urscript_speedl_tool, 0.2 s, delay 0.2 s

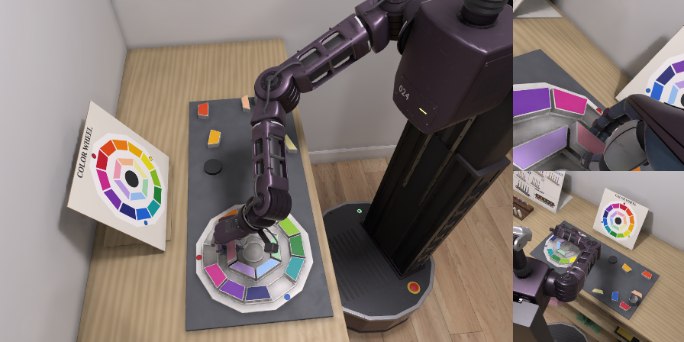R -75 845 387, 0 100 1, -100 0 -7, 17, tips 13 23 104, 20 53 106, 5 53 105, -8 36 47, -18 35 42. Base. Camera 893, -1 81 59, 100 2 0

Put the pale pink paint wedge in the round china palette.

speedl(in_tool([0.000, 0.003, 0.025, 0.00, 0.00, 0.00]), a=5)
rq_move(247)
set_thumb([0.000, 0.000, 0.000])
set_index([0.000, 0.000, 0.000])
set_middle([0.000, 0.000, 0.000])
set_ring([0.000, 0.000, 0.000])
set_little([0.000, 0.000, 0.000])
set_base([0.000, 0.000, 0.00])
